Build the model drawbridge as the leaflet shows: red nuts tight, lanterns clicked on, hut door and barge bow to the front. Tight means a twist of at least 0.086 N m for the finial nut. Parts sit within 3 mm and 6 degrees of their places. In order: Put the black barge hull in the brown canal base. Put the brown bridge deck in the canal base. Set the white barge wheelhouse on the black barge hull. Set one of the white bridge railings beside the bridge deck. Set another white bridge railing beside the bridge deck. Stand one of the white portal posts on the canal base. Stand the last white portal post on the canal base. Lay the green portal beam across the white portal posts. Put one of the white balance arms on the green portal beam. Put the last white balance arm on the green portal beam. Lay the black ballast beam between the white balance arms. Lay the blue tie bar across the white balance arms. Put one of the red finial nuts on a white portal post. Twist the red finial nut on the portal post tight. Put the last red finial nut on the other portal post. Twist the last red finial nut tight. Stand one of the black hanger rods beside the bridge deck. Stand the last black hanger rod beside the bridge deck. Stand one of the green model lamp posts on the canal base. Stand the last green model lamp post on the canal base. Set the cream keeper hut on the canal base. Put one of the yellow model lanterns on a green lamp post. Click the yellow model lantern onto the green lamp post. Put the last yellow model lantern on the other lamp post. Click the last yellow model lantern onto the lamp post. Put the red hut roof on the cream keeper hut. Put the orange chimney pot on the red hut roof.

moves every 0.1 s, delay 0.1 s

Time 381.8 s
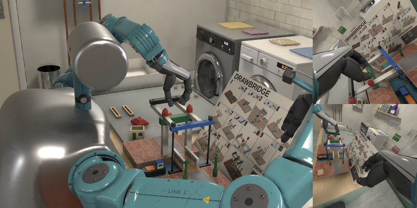C524 R571599435466593515539500592032t515523624i521570625m504570625e539600369 L517616520500600499410500457024t515473625i521434626m504434626e464576572

L490500551500517500500e456538534
L490500551500517500500
L490501552500517500500
L492501546500516501500
L493500537501513500500
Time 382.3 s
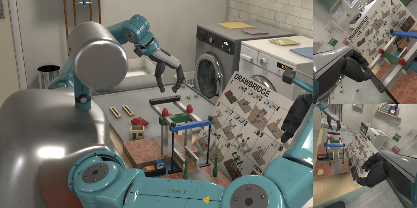C524 R571599435466593515539500592032t515523624i521570625m504570625e539600369 L512616548500600499401500489024t515473625i521434626m504434626e439596590

L495500523501508500500
L498500510
hold
hold
hold
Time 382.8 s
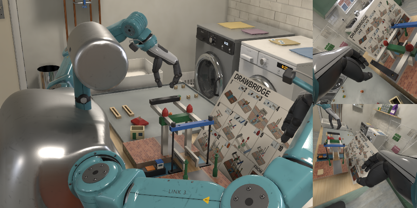C524 R571599435466593515539500592032t515523624i521570625m504570625e539600369 L510616557500600500400500499024t515473625i521434626m504434626e432601592

hold
B499500500
B492503500
B479509500
B465515500
B455519500
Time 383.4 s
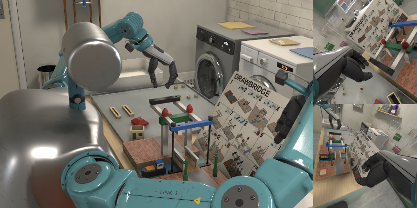C524 R565599435465593515539500592032t515523624i521570625m504570625e534600369 L504616557500600500400500498024t515473625i521434626m504434626e428601592

B450521501
B451520501
B457518500
B467514500
B480508500
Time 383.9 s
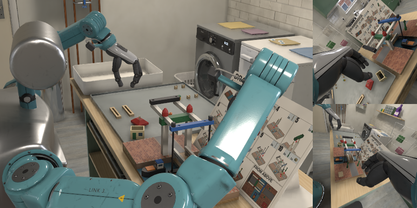C524 R536598436466593515539500592032t515523624i521570625m504570625e506599369 L475616557500600500400500498024t515473625i521434626m504434626e399601593

hold
hold
hold
hold
hold
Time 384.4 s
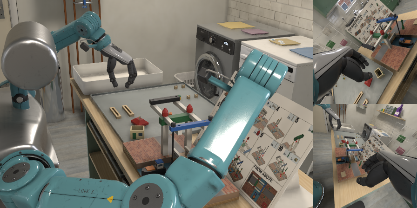C524 R534599436466593515539500592032t515523624i521570625m504570625e501600369 L473616557500600500400500498024t515473625i521434626m504434626e394601593

hold
hold
hold
L505504502
L510512504t500506500i500494500m500494500
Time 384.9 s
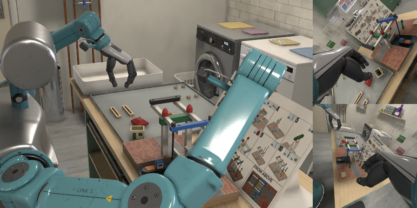C524 R533599436466593515539500592032t515523624i521570625m504570625e501600369 L472616557500600500400500498024t515473625i521434626m504434626e394601593

L515529506t500512500i500488500m500489500
L518543508t500516500i500484500m500485500
L520550508t500515500i500486500m500486500
L519550508
L515547506
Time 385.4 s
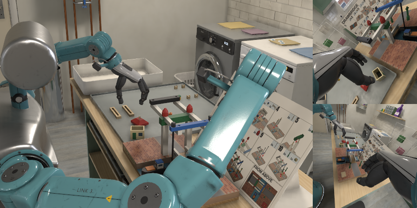C524 R533599436466593515539500592032t515523624i521570625m504570625e501600369 L482636561500600500400500498058t515490625i521417626m504417626e395607594

L510541504e500509501
L505530502
L502520501
L500511500
L500503500
